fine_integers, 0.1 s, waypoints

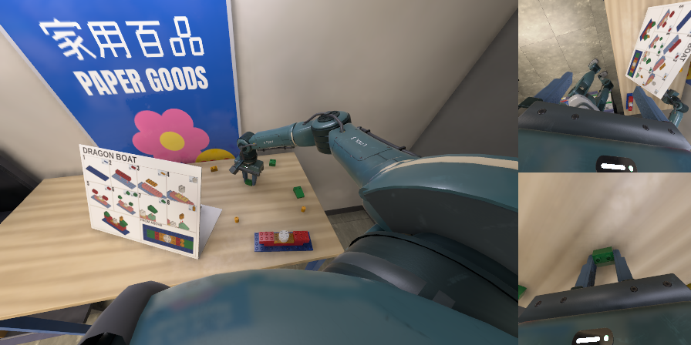R 558 -292 12, 1 -1 -100, 84 54 0, 31. L 355 268 522, 0 1 -100, 65 -76 -1, 110. Base. Head -33 45. Camera 98 -44 581, 60 -39 -70, -54 -84 0
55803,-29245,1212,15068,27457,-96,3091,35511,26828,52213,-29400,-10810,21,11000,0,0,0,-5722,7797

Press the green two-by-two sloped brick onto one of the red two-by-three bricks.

52200,-28975,2829,15072,27524,-139,0,35542,26811,52191,-29441,-10672,44,11000,-10,7,-2,-5705,7794
